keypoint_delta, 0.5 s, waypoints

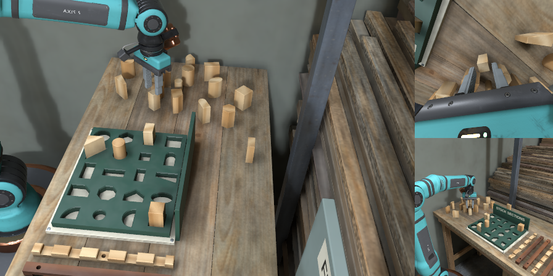R -130 713 1020, 0 100 0, -71 0 70, 36. Camera 791, 3 67 75, 100 -4 0

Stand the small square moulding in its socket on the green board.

R500528500500501499501501499
